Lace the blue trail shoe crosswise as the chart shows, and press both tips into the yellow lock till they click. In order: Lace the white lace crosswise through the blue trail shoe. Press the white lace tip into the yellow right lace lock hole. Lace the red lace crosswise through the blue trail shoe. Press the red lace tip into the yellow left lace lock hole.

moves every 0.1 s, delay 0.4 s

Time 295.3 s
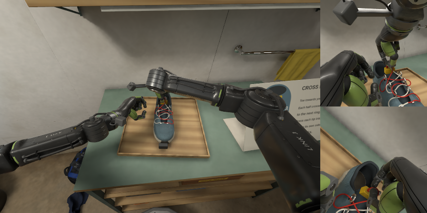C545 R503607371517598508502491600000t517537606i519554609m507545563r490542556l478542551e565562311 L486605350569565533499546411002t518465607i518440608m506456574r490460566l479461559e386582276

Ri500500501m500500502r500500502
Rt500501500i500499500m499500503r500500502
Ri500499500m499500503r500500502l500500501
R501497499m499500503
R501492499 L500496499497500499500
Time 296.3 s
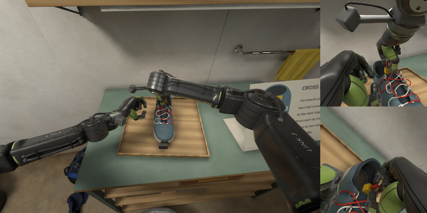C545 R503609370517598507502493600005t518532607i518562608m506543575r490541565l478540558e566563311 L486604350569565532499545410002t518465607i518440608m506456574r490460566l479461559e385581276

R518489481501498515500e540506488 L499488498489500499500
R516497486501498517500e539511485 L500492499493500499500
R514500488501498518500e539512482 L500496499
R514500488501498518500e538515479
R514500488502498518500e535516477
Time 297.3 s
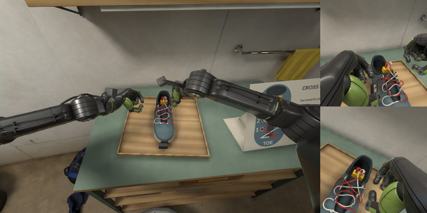C545 R514598357479597510500490599005t518533606i518562608m507543574r490540566l479539559e597567299 L484596348573568510499516401003t518465607i518440608m506456574r490460566l479461559e382564280

R513501489502498518500
R512501489501498516500
R509501492501498512500
R506500494501499509500
R503500497
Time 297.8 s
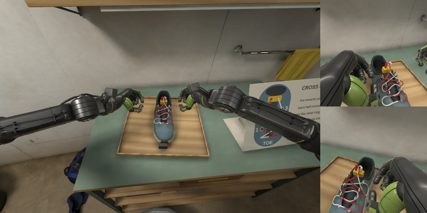C545 R520598350445583512500486599005t518533606i518562608m507543574r490540566l479539559e613574283 L484596348573568510499516401003t518465607i518440608m506456574r490460566l479461559e382564280

hold
hold
hold
hold
hold
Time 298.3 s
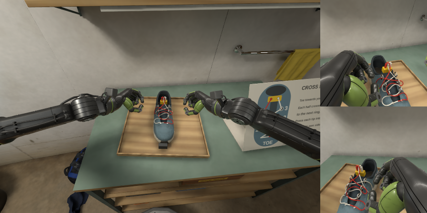C545 R524598347430570511500485599005t518533606i518562608m507543574r490540566l479539559e620576273 L484596348572568510499516401003t518465607i518440608m506456574r490460566l479461559e382564280

hold
hold
hold
hold
hold
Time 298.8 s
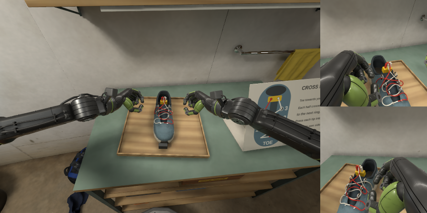C545 R524598347430570511500485599005t518533606i518562608m507543574r490540566l479539559e620576273 L484596348572568510499516401003t518465607i518440608m506456574r490460566l479461559e382564280

hold
hold
hold
hold
hold
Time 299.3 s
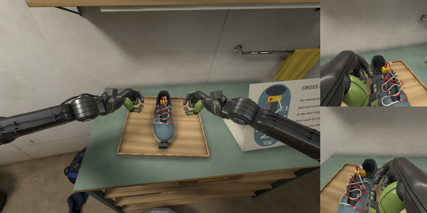C545 R524598347430570511500485599005t518533606i518562608m507543574r490540566l479539559e620576273 L484596348572568510499516401003t518465607i518440608m506456574r490460566l479461559e382564280

done
